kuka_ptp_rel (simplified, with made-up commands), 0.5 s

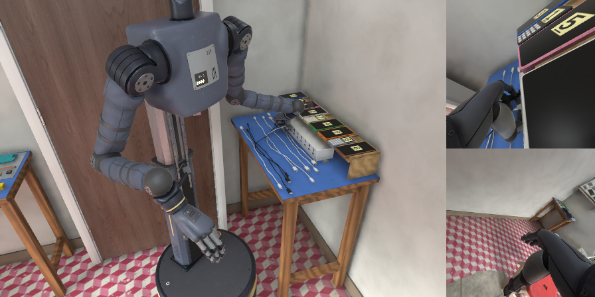R joints -28 13 17 131 29 -70 -14, 340 -301 169, 0 0 -100, 99 17 0, 96, tips 15 -12 123, 21 106 124, 4 106 125, -13 107 122, -28 104 102. L joints -21 19 41 79 -11 -92 118, 79 622 17, -6 7 -100, 92 -39 -8, 1, tips 16 -36 105, 19 -59 108, 6 -45 63, -10 -43 56, -22 -42 51. Torso joints 887. Base. Camera 752 -673 830, -55 64 -54, 78 62 -5

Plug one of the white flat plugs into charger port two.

R: PTP_REL {A1 -0.03, A2 -0.08, A3 -0.10, A4 0.14, A5 -0.19, A6 -0.05, A7 0.06}
L: PTP_REL {A1 1.23, A2 0.61, A3 0.43, A4 -1.61, A5 0.00, A6 -0.61, A7 0.46}
L: GRIP(0.0)
L: SET_thumb({thumb_x 0.5, thumb_y -2.5, thumb_z -2.9})
L: SET_index({index_x 1.1, index_y 2.8, index_z -2.8})
